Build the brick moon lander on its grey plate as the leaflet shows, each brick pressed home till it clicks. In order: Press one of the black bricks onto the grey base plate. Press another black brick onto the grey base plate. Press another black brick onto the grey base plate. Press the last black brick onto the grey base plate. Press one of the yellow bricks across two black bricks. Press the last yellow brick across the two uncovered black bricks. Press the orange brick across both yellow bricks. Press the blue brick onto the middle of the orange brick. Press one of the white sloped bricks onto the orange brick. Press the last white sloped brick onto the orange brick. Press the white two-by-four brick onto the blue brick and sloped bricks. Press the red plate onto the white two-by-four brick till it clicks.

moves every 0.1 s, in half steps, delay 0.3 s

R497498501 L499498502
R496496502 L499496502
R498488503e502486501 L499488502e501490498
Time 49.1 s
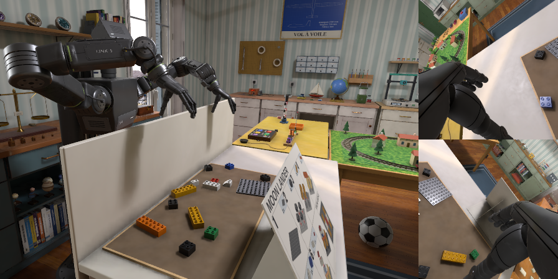C516 R476536446500600500599500488081t513490603i518589604m503590605r489590602l476588586e384504420 L519552558500600500401500512081t513510603i518411604m503410605r489410602l476412586e462502629

R498476503e502474501 L496476502e500478500
R499462502e502462501 L496464502e500464500
R497452501e502454501 L496452502e500458500
R497440501e502446504 L499442502e501452498
R497442501e501446503 L499444502e501452498
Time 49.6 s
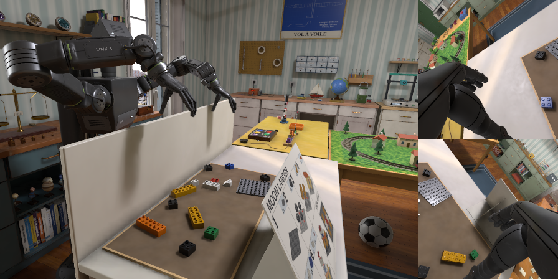C516 R476533446500600500599500488081t513490603i518589604m503590605r489590602l476588586e384501420 L519549558500600500401500512081t513510603i518411604m503410605r489410602l476412586e462499629

R498448503e502448501 L499448502e501452498
R498452503e502450501 L499452502e501452498
R498450503e502450501 L499450502e501452498
R497452501e502452501 L496452502e500454500
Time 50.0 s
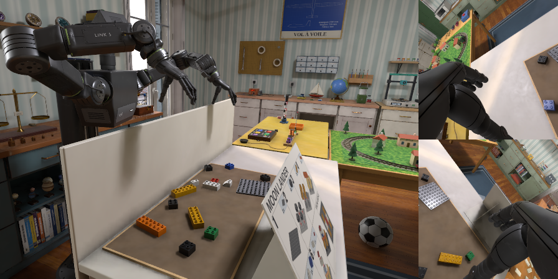C516 R476522446500600500599500488081t513490603i518589604m503590605r489590602l476588586e384491421 L519538558500600500401500512081t513510603i518411604m503410605r489410602l476412586e462490629

R497454501e503454499 L496454502e502456501
R499452502e503452499 L496452502e503454499
R498450503e502448501 L499450502e501452498
R498452503e502450501 L499452502e501452498
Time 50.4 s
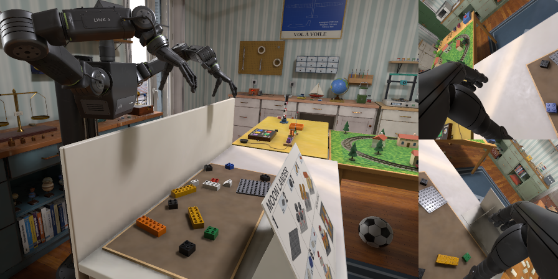C516 R476515446500600500599500488081t513490603i518589604m503590605r489590602l476588586e384483421 L519530558500600500401500512081t513510603i518411604m503410605r489410602l476412586e462481629

R496450502e502450501 L499452502e501452498
R497450501e502450501 L496450502e501452498
R497450501e502450501 L496450502e501452498
R499452502e502452501 L498452503e501454498
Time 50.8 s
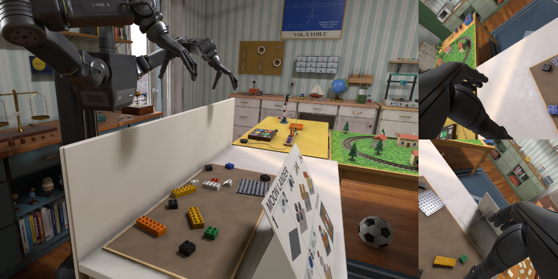C516 R476506446500600500599500488081t513490603i518589604m503590605r489590602l476588586e384474421 L519522558500600500401500512081t513510603i518411604m503410605r489410602l476412586e462472629

R498452503e502452501 L499452502e501456498
R498456503e502454501 L499456502e503458499
R496454502e502452501 L497454501e503456499
R496454502e503452499 L496454502e503454499
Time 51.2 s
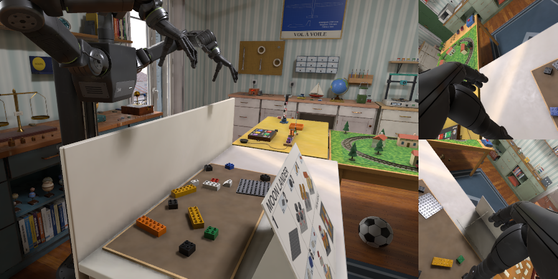C516 R476497446500600500599500488081t513490603i518589604m503590605r489590602l476588586e384465421 L519513558500600500401500512081t513510603i518411604m503410605r489410602l476412586e462464629

R496456502e501454498 L496458502e503454499
R497468501e502462497 L498468503e503462499
R499480502 L499482502e503476499
hold
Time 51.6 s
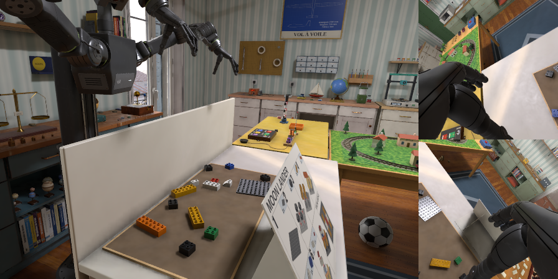C516 R476489446500600500599500488081t513490603i518589604m503590605r489590602l476588586e384457421 L519505558500600500401500512081t513510603i518411604m503410605r489410602l476412586e462455629

hold
R496498502 L498498503
hold
hold
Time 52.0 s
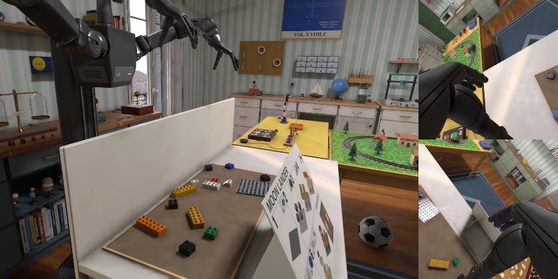C516 R477486446500600500599500488081t513490603i518589604m503590605r489590602l476588586e384454420 L519502558500600500401500512081t513510603i518411604m503410605r489410602l476412586e462452629

hold
B504499497
B514495491
B527490483
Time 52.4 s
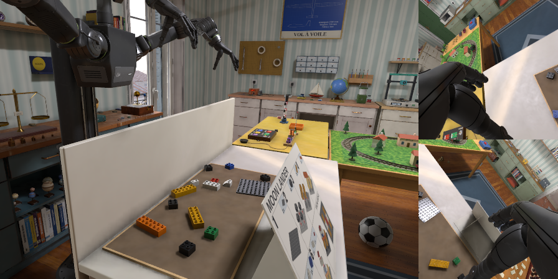C516 R476486446500600500599500488081t513490603i518589604m503590605r489590602l476588586e384454420 L519502558500600500401500512081t513510603i518411604m503410605r489410602l476412586e462452629

B537486478
B542485475
B540486475
B533488479
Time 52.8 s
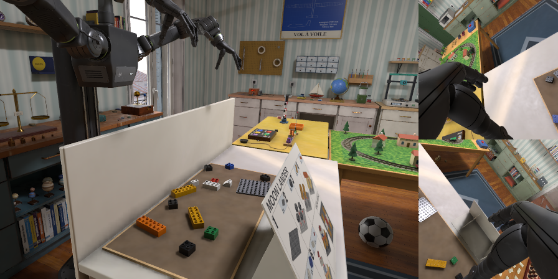C516 R480485437500600500599500483081t513490603i518589604m503590605r489590602l476588586e388454415 L528501547500600500401500517081t513510603i518411604m503410605r489410602l476412586e476452620

B521492487
B508497495
hold
B500500500
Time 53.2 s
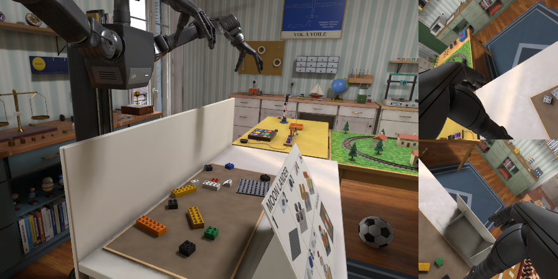C516 R490487422499600501597501477081t513490603i518589604m503590605r489590602l476588586e393455407 L545503529499600501403499523081t513510603i518411604m503410605r489410602l476412586e493452607

B502500499
B503499498
B505498497
B506498497
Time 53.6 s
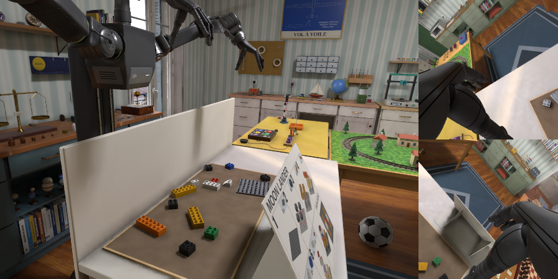C516 R487485424500600500597500477081t513490603i518589604m503590605r489590602l476588586e394454407 L542501531500600500403500523081t513510603i518411604m503410605r489410602l476412586e494452607

B506498496
B506498496
B506498496
B507498496
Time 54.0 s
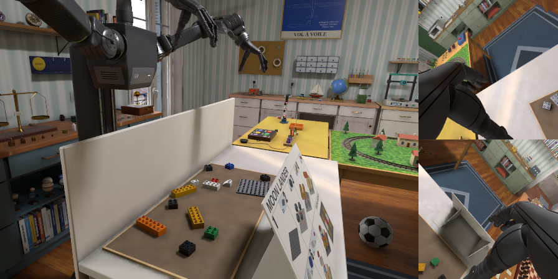C516 R490486420500600500597500476081t513490603i518589604m503590605r489590602l476588586e395454406 L546502526500600500403500524081t513510603i518411604m503410605r489410602l476412586e497452604

B508497495
B509497494
B509497494
B510497494
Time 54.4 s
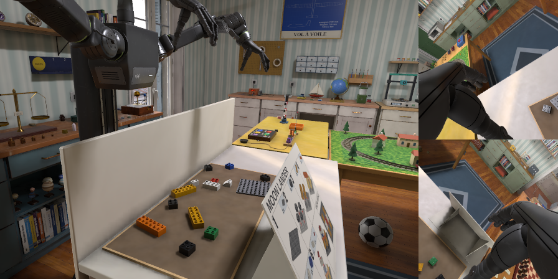C516 R490486418500600500597500475081t513490603i518589604m503590605r489590602l476588586e396454405 L547502524500600500403500525081t513510603i518411604m503410605r489410602l476412586e501452601

B510496494
B510496494
B510497494
B510497494
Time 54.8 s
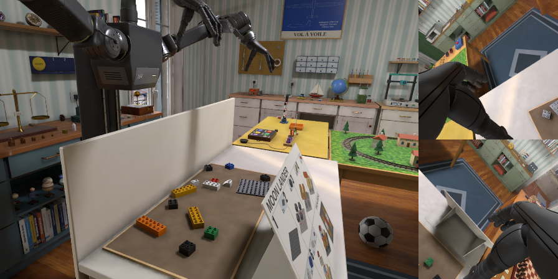C516 R492486414500600500596500473081t513490603i518589604m503590605r489590602l476588586e397454402 L551502518500600500404500527081t513510603i518411604m503410605r489410602l476412586e506452597

B510496494
B510496494
B509497494
B509497494
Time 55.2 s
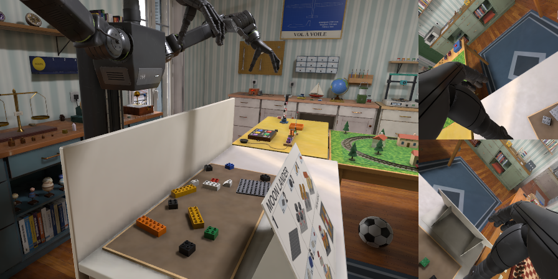C516 R494486410500600500596500471081t513490603i518589604m503590605r489590602l476588586e399454400 L555502513500600500404500529081t513510603i518411604m503410605r489410602l476412586e511452593

B509497494
B509497495
B509497495
B508497495
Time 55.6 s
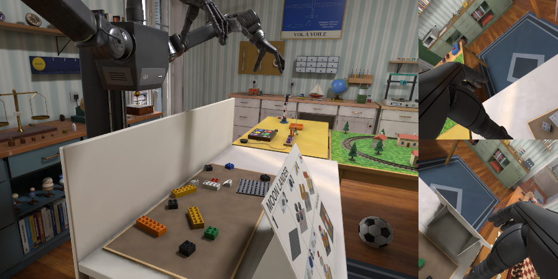C516 R495486405500600500595500470081t513490603i518589604m503590605r489590602l476588586e400454397 L558502508500600500405500530081t513510603i518411604m503410605r489410602l476412586e516452588

B507498495
B506498496
B506498496
B505498497
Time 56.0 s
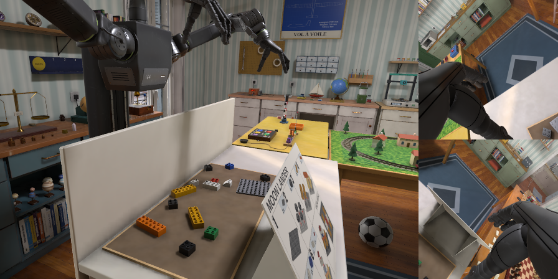C516 R497486402500600500595500468081t513490603i518589604m503590605r489590602l476588586e401454396 L561502503500600500405500532081t513510603i518411604m503410605r489410602l476412586e520452585

B505498497
B504499498
B503499499
B501499499
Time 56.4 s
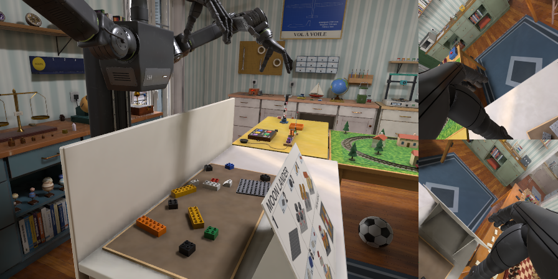C516 R497486400500600500594500467081t513490603i518589604m503590605r489590602l476588586e402454394 L563502500500600500406500533081t513510603i518411604m503410605r489410602l476412586e522452582

hold
hold
hold
hold
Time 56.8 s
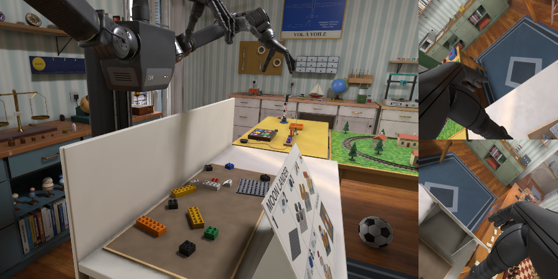C516 R498486398500600500594500467081t513490603i518589604m503590605r489590602l476588586e402454394 L564502499500600500406500533081t513510603i518411604m503410605r489410602l476412586e523452581

hold
hold
hold
hold
